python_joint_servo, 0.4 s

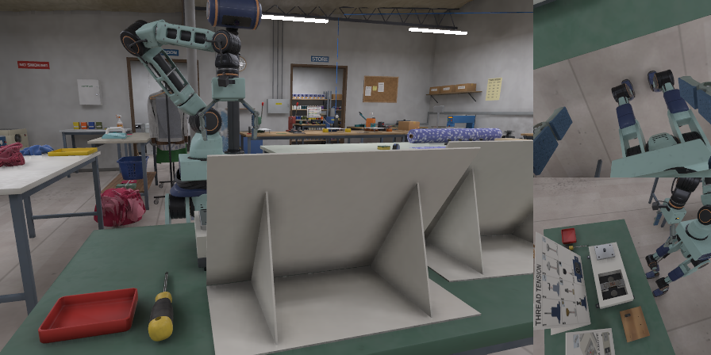R joints 78 42 113 124 -39 77 54, 352 40 235, 2 1 -100, -7 -100 -1, 138. Torso joints 359. Base. Camera 1343 -139 318, -94 28 -20, 29 96 0
arm.servo_j([1.365, 0.727, 1.965, 2.167, -0.688, 1.337, 0.949])
arm.gripper.move(0.138)
torso.move(0.359)
base.move(0.000, 0.000, 0.000)

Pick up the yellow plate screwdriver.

arm.servo_j([1.492, 0.861, 1.825, 2.093, -0.851, 1.381, 0.751])
